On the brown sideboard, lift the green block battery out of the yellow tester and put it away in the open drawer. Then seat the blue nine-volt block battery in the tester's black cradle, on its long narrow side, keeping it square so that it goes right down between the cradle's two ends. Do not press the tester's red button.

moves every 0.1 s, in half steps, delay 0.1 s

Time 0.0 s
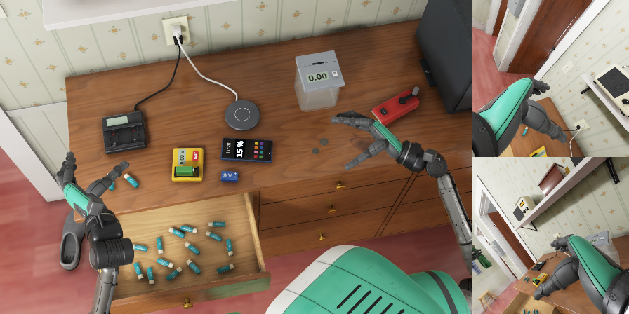C564 R556807414403519482477469592096t515488623i521606624m504606625r487607622l472604602e637845331 L421764381520528594598492481096t515512623i521394624m504394625r487393622l472396602e420823291

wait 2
Li501500500r500511501l500502501
Li502500500m501500500r500542494l502524507
Li502500500m502500500r502563467l506554496
Lr503551448l507561468
Ll505539455
Ll501511465
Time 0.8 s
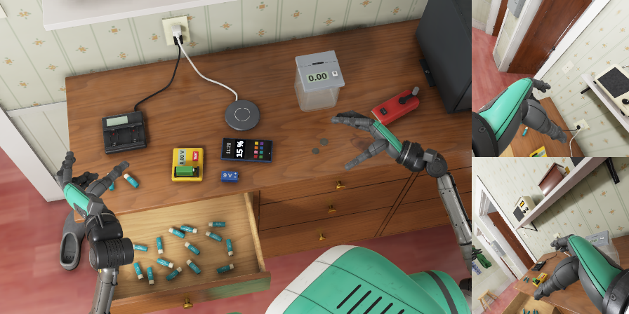C564 R556807414403519482477469592096t515488623i521606624m504606625r487607622l472604602e637845331 L421764381520528594598492481096t515512623i523395624m505394625r488449603l476437606e420823291

Ll500499484
Lr500499495l500499494
Rm500498500 Ll501500497
Ri498500500m500481499r500489501l500498501
Ri496500500m500456485r500458494l502476507 Lr500500499
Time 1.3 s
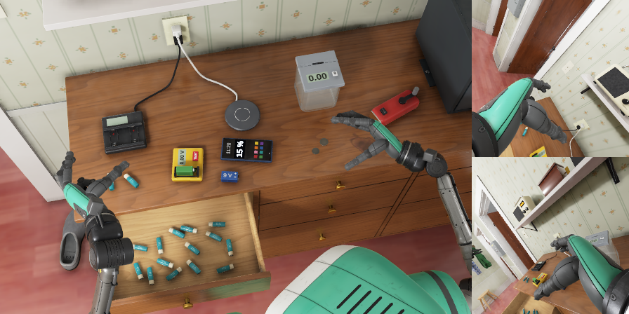C564 R556807414403519482477469592096t515488623i521606624m504606625r487607622l472604602e637845331 L421764381520528594598492481096t515512623i523394624m506394625r490460567l479461561e420823291

Ri495500500m502445462r502437467l506446496
Rm502459456r503449447l507439468
Ri498500500m502482469r502476457l505461455
Rl501489465
Rm500499494l500501484
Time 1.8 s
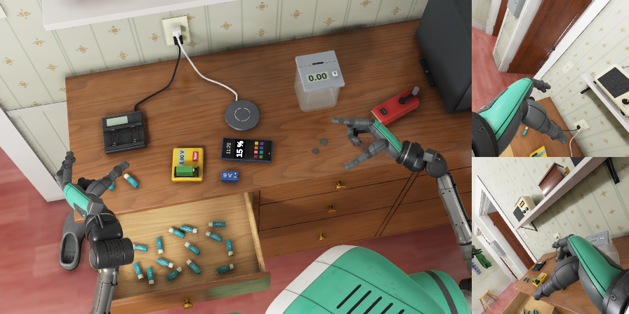C564 R556807414403519482477469592071t515488623i516604624m506544582r490539575l479538577e637845331 L421764381520528594598492481096t515512623i523394624m506394625r490460566l479461560e420823291

Ri500499500m500500495r500501495 Li501502501
R494504499499502497500t500506501i500494501l501500497 L502504501499502502500t500494501i500509501m500506500
R484510500498502495500t500511501i500489501 L504512505498506503500t500489501i500514501m500512500
R465522501497506489500t500512501i500485501 L508528514496514507500t500489501i500512500m500512500
R443536503495510484500t500513500i500486500l500500499 L514546524492522510500t500488500i500510500m500512500
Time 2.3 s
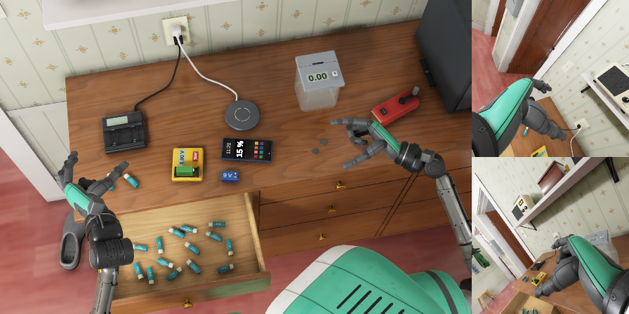C564 R555809414404520482477470593062t515494624i516599625m506544574r490540567l479539560e637844331 L422765382521529593598493480090t515506624i523404626m506400625r490460566l479461560e421824291

R426548502492514477500t500513500i500487500 L517558530490526515500t500487500i500511500m500512500
R417552502492514473500t500513500i500488500 L521566532489530517500t500488500i500511500m500512500
R413554500493514471500t500511500i500494500 L523568533489532517500t500487500i500511500m500512500
R410556501492516473500t500504500i500495500 L524570534489532517500t500489500i500512500m500512500
R409556502492518473500t500503500 L524570536489532517500t500490500i500505500m501511500
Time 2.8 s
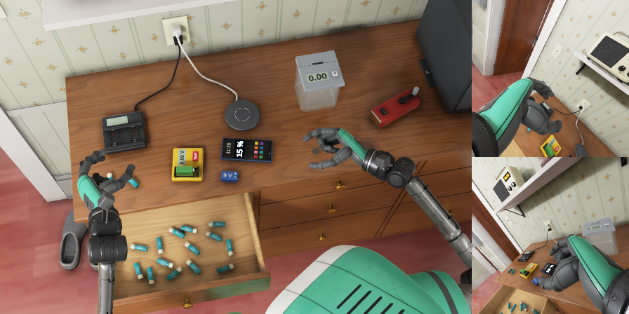C564 R536822415408539491482480596033t515513624i516578625m506544574r490540566l479539560e638840338 L427781389539541583590502457053t515488624i523421626m506419625r490460566l479461560e425832289

R409554502490518472500t500502500 L522568535490532517500t500497500i500505500m501505500
R409554502491516470500t500507499i500492499m500500499r500500499l500500499 L523568533490532517500t500498500m500503500e499498490
R409556502493516471500t500501500i499500500m501500500l501500500 L524568534489532517500t500501500i500501500
R411556503493516471500m500500501 L524568536489532517500t500493499i500504499m500505499r500500499l500500499
R411556503493516471500m500500501l500500501 L524568536489532517500t500498500i500501500m500501500
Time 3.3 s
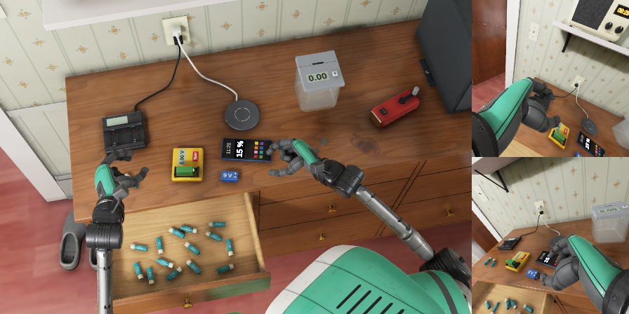C564 R513838416420560499493492599024t515519624i515573625m506544574r490540566l479539559e615849347 L434800398553556564573509432036t515480624i523429626m506429625r490460566l479461560e426833286

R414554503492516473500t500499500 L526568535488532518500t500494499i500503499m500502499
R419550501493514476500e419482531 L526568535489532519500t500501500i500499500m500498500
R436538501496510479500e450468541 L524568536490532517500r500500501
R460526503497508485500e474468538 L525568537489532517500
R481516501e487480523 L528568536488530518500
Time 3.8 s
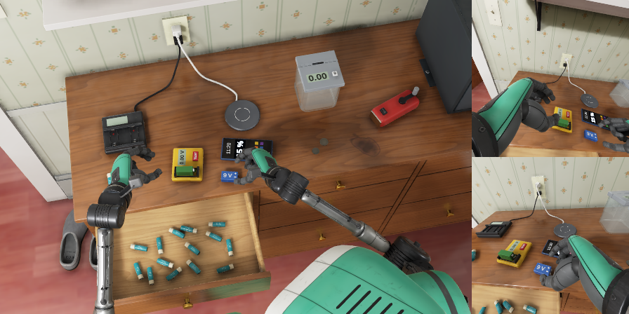C564 R492852417436577503504499600028t515517624i515576625m506544575r490540566l478539560e593846354 L441819407558571540547511413031t515476624i523431625m506430625r490460566l479461559e425830292

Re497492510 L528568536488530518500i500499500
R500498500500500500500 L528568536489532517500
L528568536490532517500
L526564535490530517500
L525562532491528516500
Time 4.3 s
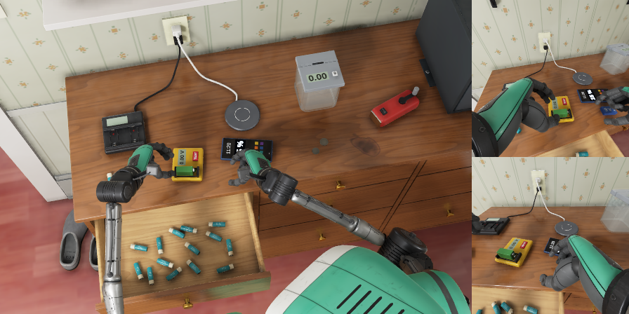C564 R490855418439579504506500600028t515517624i515576625m506544575r490540566l478539560e591844358 L448838415554583515518505402032t515477624i523430625m506430625r490460566l479461559e428830305

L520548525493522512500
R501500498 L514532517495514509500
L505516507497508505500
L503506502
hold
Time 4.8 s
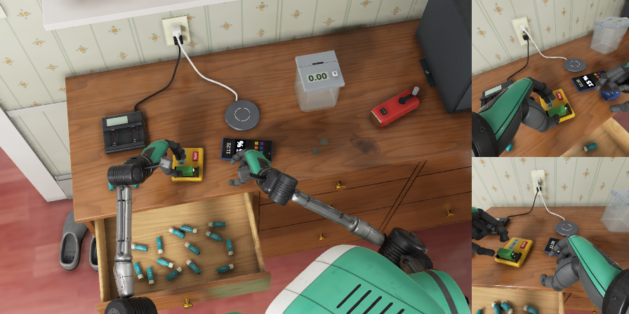C564 R490855418438579504506500600028t515517624i515576625m506544575r490540566l478539560e592844357 L453850421547588500500500400032t515477624i523430625m506430625r490460566l479461559e432830315

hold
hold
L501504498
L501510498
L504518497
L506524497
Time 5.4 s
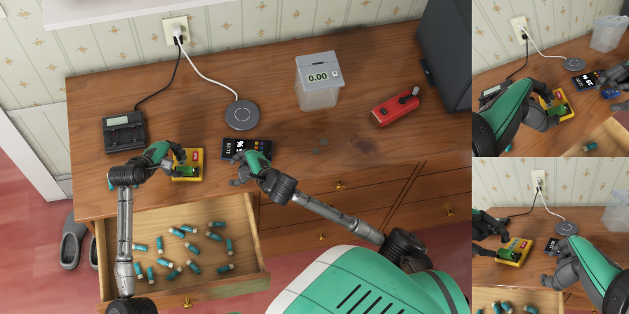C564 R490855418438579504506500600028t515517624i515576625m506544575r490540566l478539560e592844357 L453851421547588500500500400032t515477624i523430625m506430625r490460566l479461559e433831315

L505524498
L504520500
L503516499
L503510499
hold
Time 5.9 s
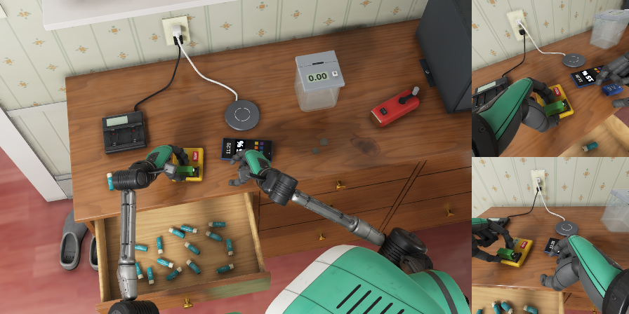C564 R490855418438579504506500600028t515517624i515576625m506544575r490540566l478539560e592844357 L454856421547588500500500400032t515477624i523430625m506430625r490460566l479461559e434833314

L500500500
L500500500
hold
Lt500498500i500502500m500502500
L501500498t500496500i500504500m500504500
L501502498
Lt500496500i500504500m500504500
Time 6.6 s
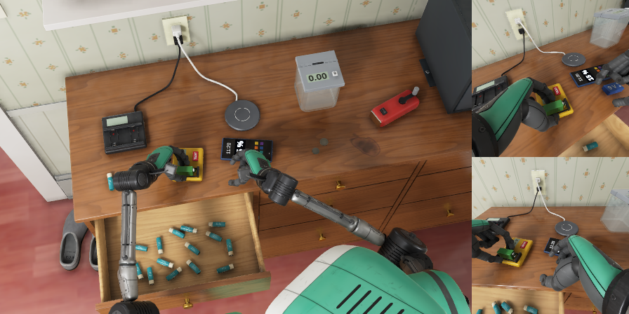C564 R490855418438579504506500600028t515517624i515576625m506544575r490540566l478539560e592844357 L454857420547588500500500400027t515475624i523432625m506432625r490460566l479461559e434833314

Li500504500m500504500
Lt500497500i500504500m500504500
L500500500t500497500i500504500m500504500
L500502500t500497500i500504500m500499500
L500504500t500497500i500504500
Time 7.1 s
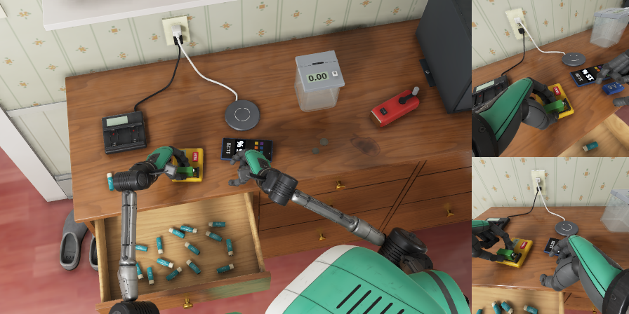C564 R490855418438579504506500600028t515517624i515576625m506544575r490540566l478539560e592844357 L454858420547588500500500400017t515470624i523438625m506438625r490460566l479461559e434833314

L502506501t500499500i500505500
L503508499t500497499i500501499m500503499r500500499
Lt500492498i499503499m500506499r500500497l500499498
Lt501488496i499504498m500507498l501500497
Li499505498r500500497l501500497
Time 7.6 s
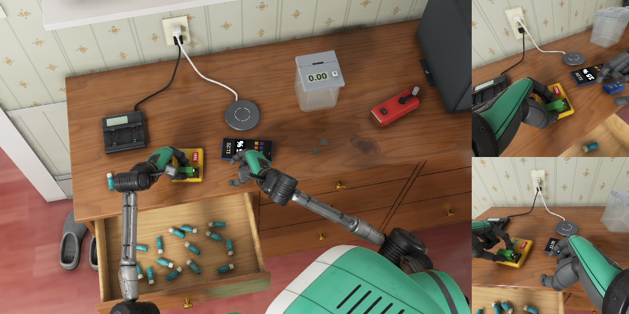C564 R490855417438579504506500600028t515517624i515576625m506544575r490540566l478539560e592844357 L454859421547588500500501400015t515469624i524440625m507437625r490460565l479461558e434834314

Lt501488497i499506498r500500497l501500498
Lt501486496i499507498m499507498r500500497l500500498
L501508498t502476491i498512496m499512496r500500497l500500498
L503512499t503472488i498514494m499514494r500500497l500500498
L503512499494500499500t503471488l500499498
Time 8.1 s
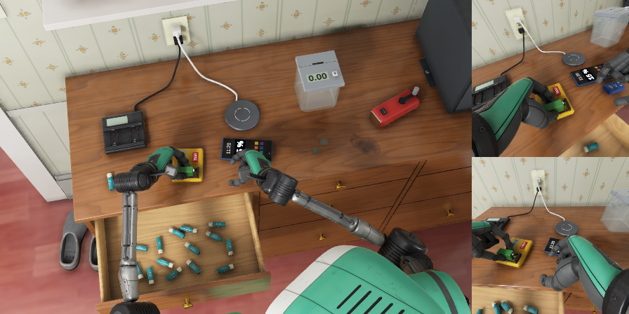C564 R490855417438579504506500600028t515517624i515576625m506544575r490540566l478539560e592844357 L454859421547588501500501400013t515467624i523440625m507439625r491460560l479461554e434834314

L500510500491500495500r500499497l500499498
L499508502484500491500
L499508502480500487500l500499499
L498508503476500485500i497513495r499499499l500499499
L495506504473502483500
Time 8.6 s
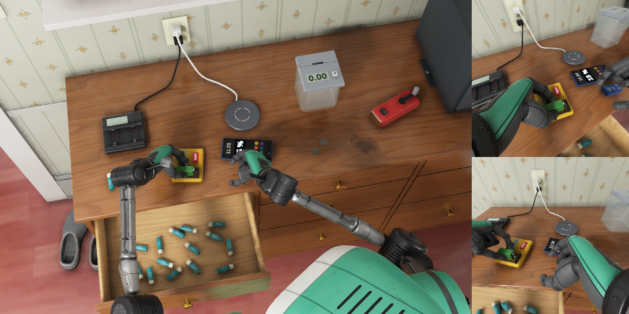C564 R490855417438579504506500600028t515517624i515576625m506544575r490540566l478539560e592844357 L454859421554584492500491400013t515468624i524441624m507439624r491459557l479459552e435832318

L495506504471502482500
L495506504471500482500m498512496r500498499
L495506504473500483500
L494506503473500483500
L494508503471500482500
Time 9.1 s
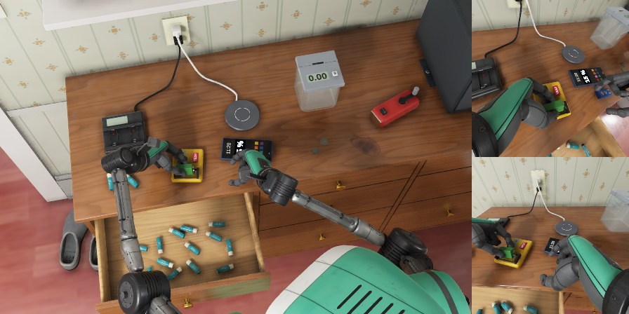C564 R490855417438579504506500600028t515517624i515576625m506544575r490540566l478539560e592844357 L454858422566571474496468405013t516468624i523441625m506440624r490457556l478459551e439826329

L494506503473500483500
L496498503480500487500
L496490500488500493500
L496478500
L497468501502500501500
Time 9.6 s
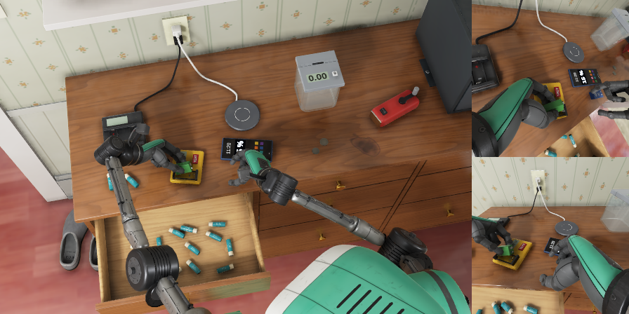C564 R490855418438579504506500600028t515517624i515576625m506544575r490540566l478539560e591844357 L453857423573558463492454412012t516467624i523440625m505441624r490457556l478459551e445815341

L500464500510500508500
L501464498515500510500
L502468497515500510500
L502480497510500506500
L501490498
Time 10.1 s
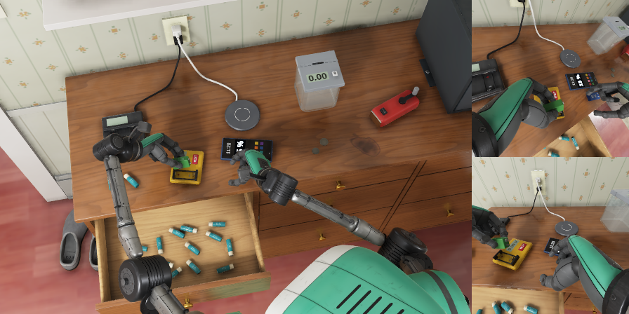C564 R490855417438579504506500600028t515517624i515576625m506544575r490540566l478539560e592844357 L453848423568566469495462408012t516467624i523440625m505441624r490457556l478459551e441818336

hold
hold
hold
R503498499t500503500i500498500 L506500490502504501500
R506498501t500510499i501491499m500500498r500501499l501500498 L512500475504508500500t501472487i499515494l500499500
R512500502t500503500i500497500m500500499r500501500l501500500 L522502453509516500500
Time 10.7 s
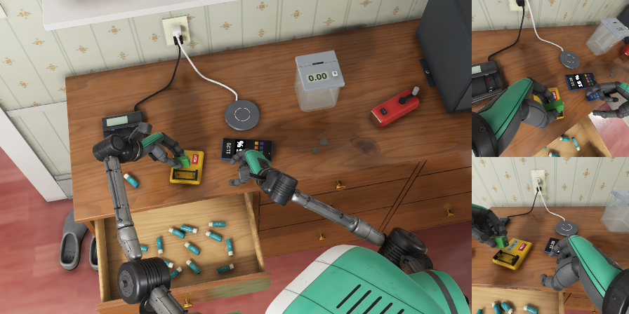C564 R490855418438579504506500600028t515517624i515576625m506544575r490540566l478539560e592844357 L453848422568567469494463407012t516467624i523440625m505441624r490457556l478459551e440820334

R517500503t501510498i501490498m500500498r500500499l500500498 L531502432513524501500
R520500504t500496501i500504501m500500501r500500501l500500501 L541502418516530500500e473542430
R522498505 L544502408517532498500e475536426
R520498504i499506501 L545502406515534497500e479532427
R520498504t500498500 L544504408517534498500t504473489m500513494
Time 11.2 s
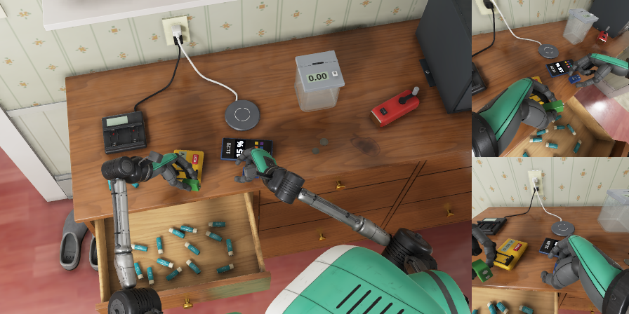C564 R494855419438579504506500600022t515521624i516573626m506543574r490540566l479539559e595844357 L461849404560571464474475407011t513466623i525441625m505439625r490457556l478458551e434830318

R520502504 L542512411517534498500
R520500504500502500500 L540518419517534498500
R522500505 L534532430517534498500
R522498505 L529550440517534498500
R520498504 L523570455517534498500
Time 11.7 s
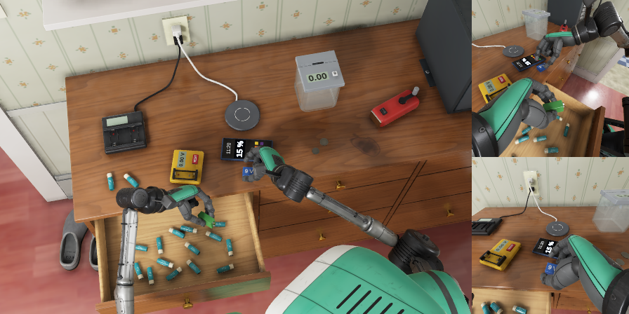C564 R499855420438579505507500600024t515520624i515574625m506543574r490540566l479539560e599844356 L471852383550577460449488415012t514467623i525441625m506439625r490457556l478458551e431836301

R520500504 L516586470516532500500t505472488
R520500504 L509598484514530499500
R519500503 L505602496514528499500
R514500503 L503604499513526501500
R508500502 L503602499513524501500
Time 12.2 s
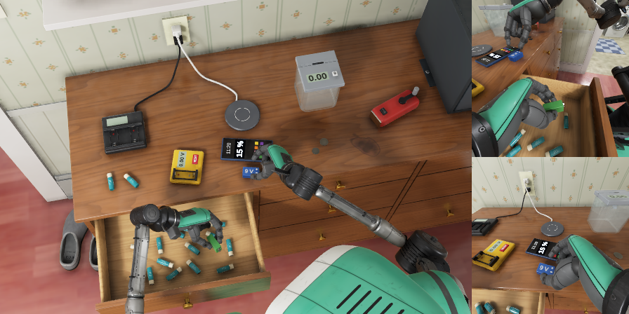C564 R505854421439579505507500600024t515520624i515574625m506543574r490540566l479539560e604844356 L475876375538583458425501434012t514467623i525441625m506439625r490457556l478458551e436842298

R504500500 L501590498512520500500
L500572500509514500500
R500498500 L500548500
L500530500t506472488i496514494
L498516499502500501500
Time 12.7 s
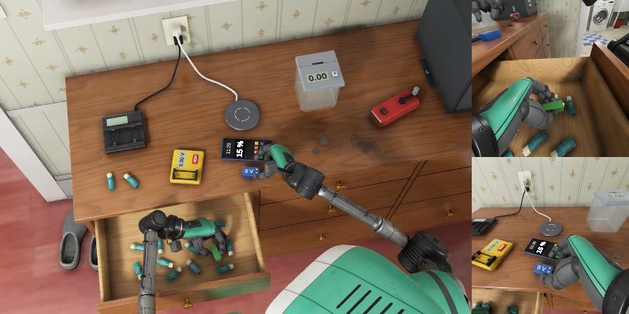C564 R506854421439579505507500600024t515520624i515574625m506543574r490540566l479539560e605845356 L475898375532586460416506447012t514467623i525441625m506439625r490457556l478458551e442846302

L500508500
L500504500
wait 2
L500504500
L501506498
L501506498
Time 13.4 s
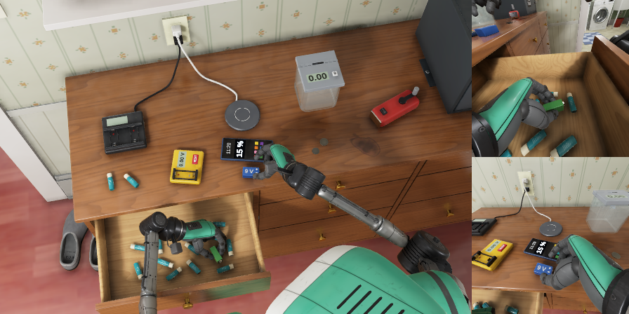C564 R506854421439579505507500600024t515520624i515574625m506543574r490540566l479539560e605844356 L475900375531586461416507447012t516467623i523440625m506440624r490457556l478458551e442847302

L501508498
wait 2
R500508500 Lt501485495i499508497m500506497
R500516500 Lt499500500i500501500m500501500
R499528502500498500500 L501508498t500501500i500499500m500499500
R499536502500496500500 Lt500501500i500498500m500498500
R500536500e507502495 Lt500501500i500498500m500497501
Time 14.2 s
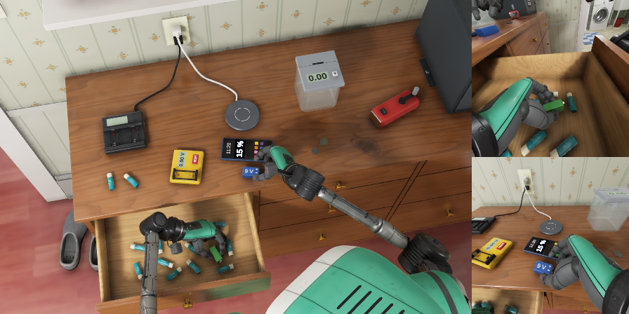C564 R506856421438579505507500600024t515520624i515574625m506543574r490540566l479539560e605845355 L475900375531586461416507447014t516468624i523439625m506440624r490457556l478458551e442847302

R498528499 Lt500502500i500497500m500496501
R499518502 Lt500508500i500493500m500489502r500502503l501502502
R500512500 Lt499508500m499487502r500503504l500501503
R500506500 Lt499506500i501495500m499486503r500502507l501502505
Lm499488503l500501503
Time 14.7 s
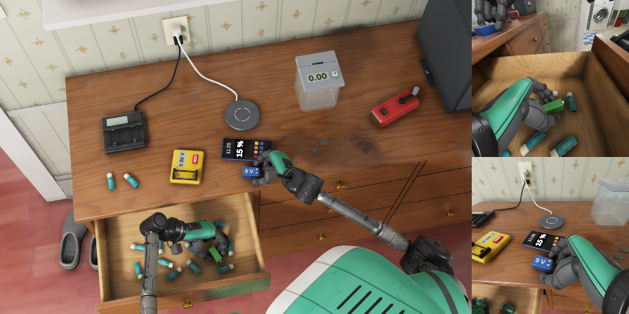C564 R506864421438579504505500600024t516520624i515574625m506543574r490540566l479539560e606846353 L475901375531587461416507447026t516475624i523432625m506435623r490459558l478459553e442847302

Lm500489503r500501503
Rt498499500 Lt499501500m500490503r500500502l500500502
Rt498503500i500497500 Lt499499500i500499500m500494502r500500503l501501504
Rt498505500i500495500 L500498500t500494500i500502500m500500501r500500501l501501502
Ri500495500 L501490498t500489498i499504499m500504500r500499498l500500499
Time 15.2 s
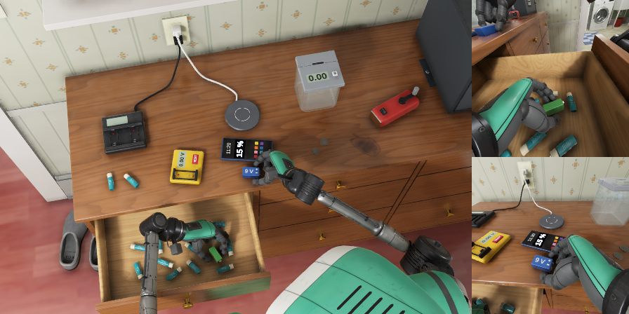C564 R506864421438579504505500600024t516520624i515574625m506543574r490540566l479539560e606846353 L475901375532587461416507447033t516478624i524430625m506429624r490460564l478461558e442847302

Rt499505500i500494500 L501470498t501488498i499505499m500506499r500500497l501500497
Rt498505500i500494500 L500448500501496498500t499504501i500498501m500501501r500500502l500500502
Rt498505500i500494500 L497422501506490497500r500500502l500500502
Rt498505500i500494500 L498406499511484492500r500500502l500500502
Rt498506500i500494500 L497398496513480489500r500500501l500500501
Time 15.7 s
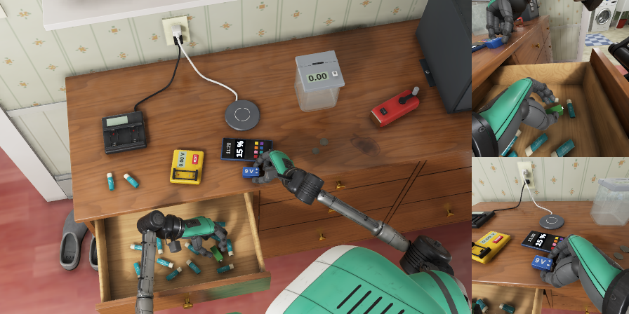C564 R506864421438578504505500600016t517524625i515566626m506543574r490540566l479539560e606846353 L475890375533587464418508444027t515473624i523431625m506431625r490460565l479461559e439845299

R500504500t498504499i500497499 L497398496513478489500
R500500500t499506498i501493498l500500499 L499398502513476489500
R500492500498500499500t499511497i501489497m500500497r500500497l500500497 L500398509514476487500
R499476502496500500500t499515496i502486496l501500497 L504402521515474485500
R498460503490502501500t500510498i501490497m500500497r500500497 L510410535517472486500
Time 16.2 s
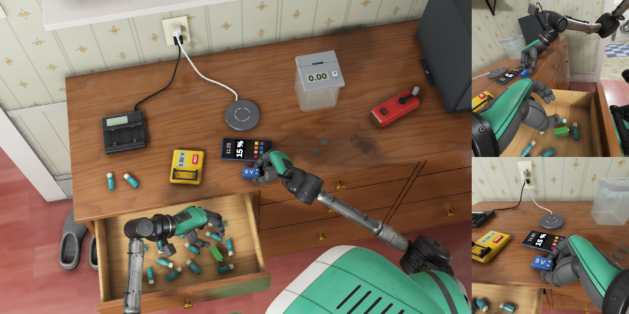C564 R506863421438579503505500600012t516526625i515564626m506544574r490540565l478539559e606846353 L475863376547587483432523431031t514476625i523430626m506430626r490460566l479461560e434842287

R498456508477506501500t501507498i501494498m500500497r500500497l501501497 L515424552517470486500
R497462510467508502500m500500497 L517436564518472485500
R494468510461506504500i501493498m500500497r500500497 L520450575518472485500
R493476508461506504500i501493498m500500497r500501498l500501498 L525460583518472487500
R495478509462508502500t501507499m500500497r500501498 L526464585518470487500
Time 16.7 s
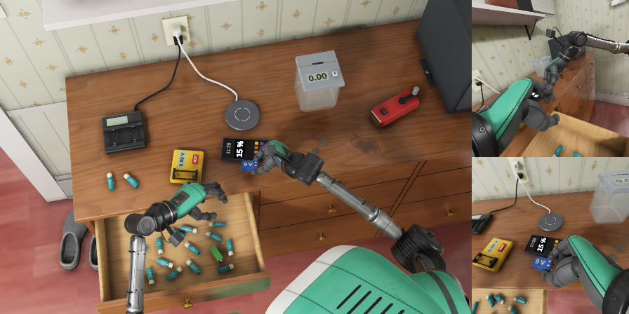C564 R505854422437576489509522597012t515526624i515564626m506544569r490540561l479540555e600842359 L479844391558581510455542421031t514476625i523430626m506430626r490460566l479461560e437845290

R495480509462508502500e468470528 L526464585518470487500
R495480509461508504500r500501499e481458535 L525466583518472487500
R495482509461508504500e484456532 L523472574516476488500
R497482510462508502500t501508498i501492498e484454532 L517480555511482492500
R495482509462506502500t501507499i501494499e480458528 L511488534507488495500
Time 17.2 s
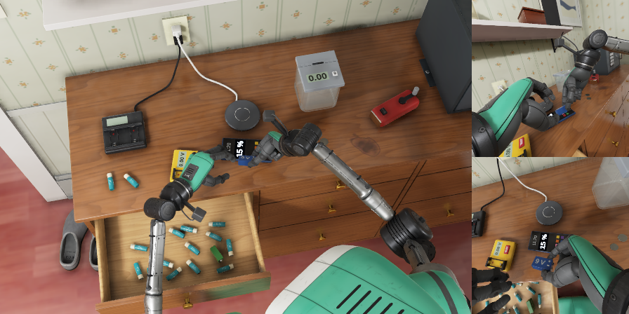C564 R503848424433566468514555582012t516526624i515564625m507544566r490542559l479541553e593833367 L486835413562570536480558421031t514476625i523430626m506430626r490460566l479461560e445849301

R495484509464506503500i501493498e475464520 L505496516
R496484507469506503500
R497488505478506502500i501493498
R499494502486504501500
R500496500
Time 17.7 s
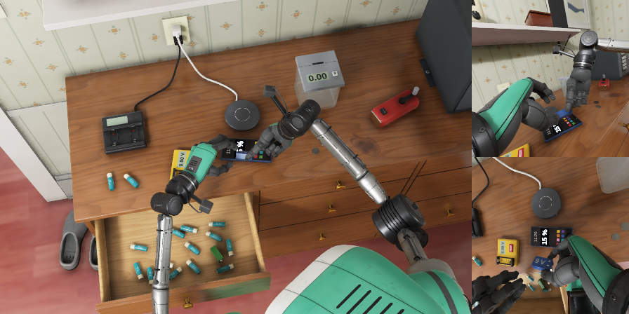C564 R502844426429553454517577562012t516526625i515564625m507544566r490542559l479541553e587824372 L487833418561567541486561422031t514476625i523430626m506430626r490460566l479461560e448850304

hold
hold
hold
L503504502501498498500
L507510504
L514520508503496495500
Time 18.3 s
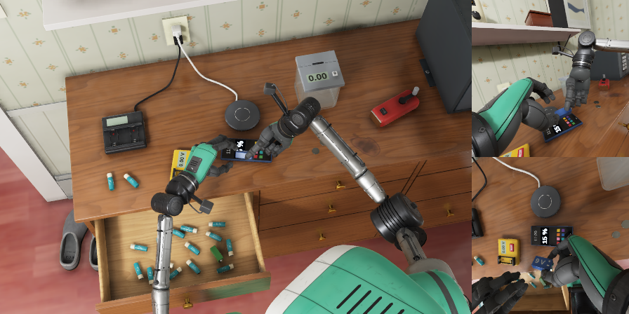C564 R502843426428551452517579559012t516526625i515564625m507544566r490542559l479541553e586824372 L487833419561567542486561422031t514476625i523430626m506430626r490460566l479461560e448850304

L519528511504494493500
L523532513501496494500
L520526513
L518520512501498498500
L517516510
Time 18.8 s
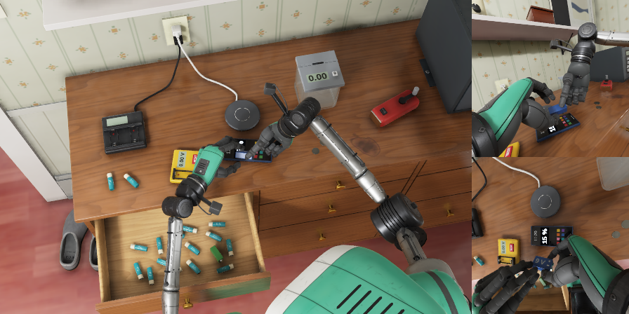C564 R502843426428551453517579559012t516526625i515564625m507544566r490542559l479541553e586824372 L492840422563564545491563423031t514476625i523430626m506430626r490460566l479461560e453853303

L512510507
L507506504
hold
hold
hold
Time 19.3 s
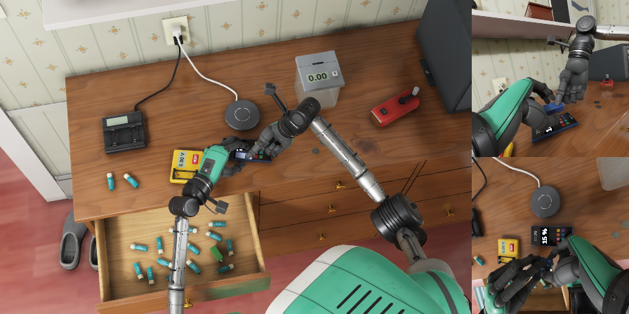C564 R502843426428551453517579559012t516526625i515564625m507544566r490542559l479541553e586824372 L495842423563563546492563423031t514476625i523430626m506430626r490460566l479461560e455854304

L502500501t501494500i500506500m500506500
hold
Rt502507498 L502500501t500494500i500506500m500506500
Lt500495500i500506500m500506500
Lt500496500i500506500m500506500
Lt500495500i500502500m500506500
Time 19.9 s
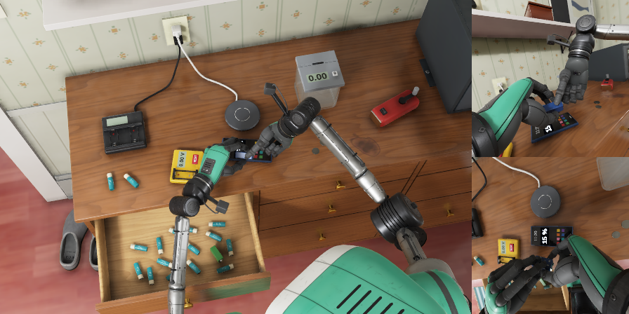C564 R502843426428551453517579559012t517527625i515564625m507544566r490542559l479541553e586824372 L495843424563563546492563423019t515470625i524436626m506436626r490460566l479461560e455854304

Lt500495498i500504498m500503498
Lt501485495i499509497m500507496r500500498l500499498
Lt502476490i498514495m499511494r500500497l501500497
Lt503474489i497515495m499513494l501499497
Rt500505499i500495499 Lr500500497l501499497
